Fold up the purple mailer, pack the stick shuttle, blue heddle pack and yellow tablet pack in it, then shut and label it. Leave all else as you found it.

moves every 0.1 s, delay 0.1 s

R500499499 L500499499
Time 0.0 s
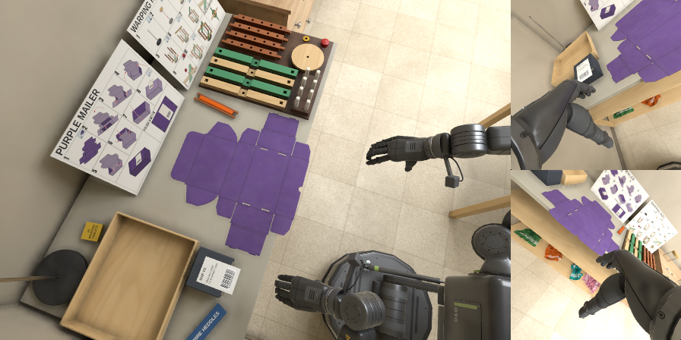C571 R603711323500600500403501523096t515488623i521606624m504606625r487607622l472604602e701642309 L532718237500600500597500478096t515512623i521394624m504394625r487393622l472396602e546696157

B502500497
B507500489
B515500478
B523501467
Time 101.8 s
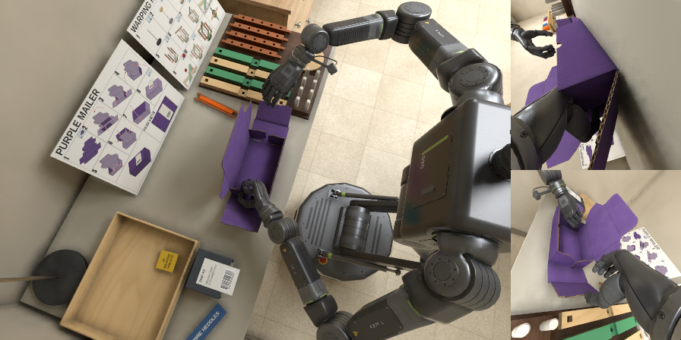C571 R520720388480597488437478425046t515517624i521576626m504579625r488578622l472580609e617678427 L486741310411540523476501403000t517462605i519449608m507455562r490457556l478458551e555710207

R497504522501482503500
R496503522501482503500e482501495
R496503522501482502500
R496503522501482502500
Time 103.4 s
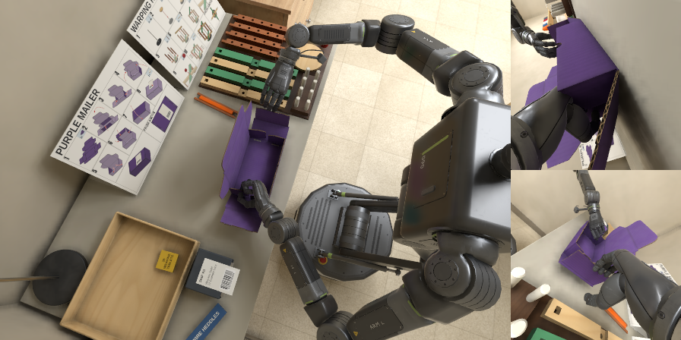C571 R518725384473594481474473407052t515514624i521580626m504581625r488581622l472583609e609684422 L486741310411540523476501403000t517462605i519449608m507455562r490457556l478458551e555710207

R488497467501501504500m500499500
R488500471503501504500
R489503475503501504500e491502496
R490506477503501503500e491502496
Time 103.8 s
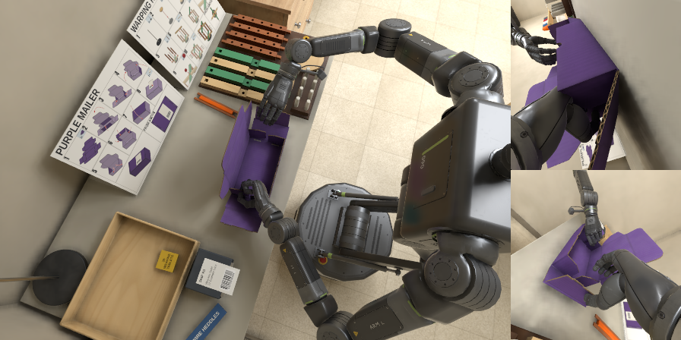C571 R513724371467593483474474407053t515513624i521580626m504581625r488581622l472583609e606686420 L486741310411540523476501403000t517462605i519449608m507455562r490457556l478458551e555710207

R490509479503501504500e492504495
R490512481504501504500t500501500
R492513484503501502500
R493513487502500500500
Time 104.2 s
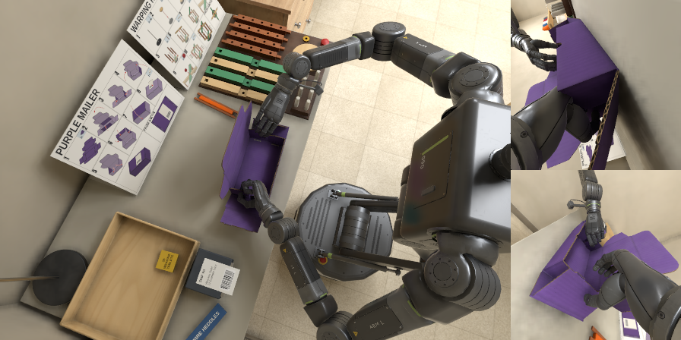C571 R509729362462592489474478406053t515513624i521580626m504581625r488581622l472583609e602688417 L486741310411540523476501403000t517462605i519449608m507455562r490457556l478458551e555710207

R494514490504500499500
R495515491506500499500t500502500i500498500m500498500r500498500l500498500
R495519490509500498500t501505500m500499500r500497500l500497500
R493526488512500496500t502516499i500494499m500497500r500494500l500495500
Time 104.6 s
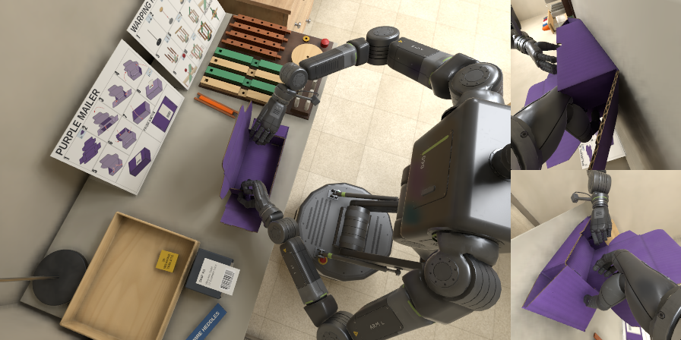C571 R508734359463593496473485405056t514508624i521579626m504580625r488580622l472582609e598689415 L486742310411540522476501403000t517462605i519449608m507455562r490457556l478458551e554710207

R493526491509500497500t503529496i500489498m500495499l500496500
R496519499504500499500t503533492i500484497m500491498r500496500l500496500
R500515503t503529491i499484497m500489498r500496500l500496500
R500513505t502516495r500494500l500494500
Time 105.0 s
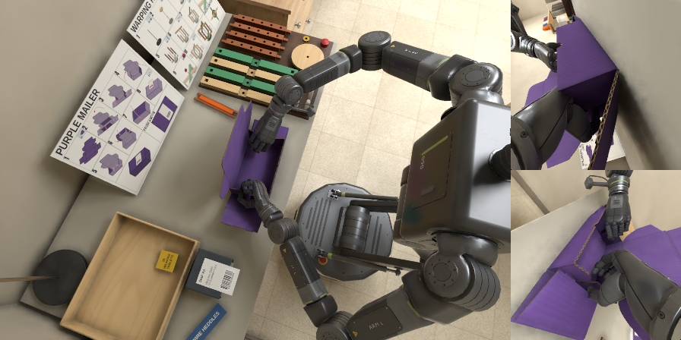C571 R506743357466594506473497404013t516540619i521565623m504572624r488574622l472576609e594691412 L486741310411540523476501403000t517462605i519449608m507455562r490457556l478458551e555710207

R499509504t501505499i500493499m500492499r500493500l500493500
R499507504t500499502i500493499m500495500r500492500l500492500
R499506506t500507498i500487496m500494499
R499505507t501512494i500486495m500495499
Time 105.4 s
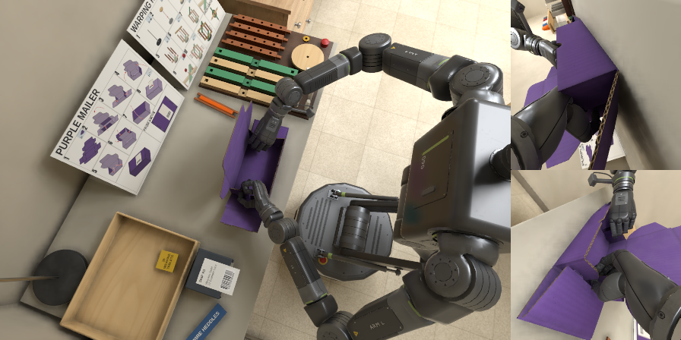C571 R506746358466594505473496404001t517547618i520561623m504563623r488565622l472567609e595692411 L486742310411540522476501403000t517462605i519449608m507455562r490457556l478458551e555710207

R499504507t501515492i500484494m500494498r500498500l500498500
R499504507t501515493i499482494m500495499r500496500l500495500
R499504507501500499500t500514493i499480493m500495499r500495500
Rt500514493i499479492l501496500
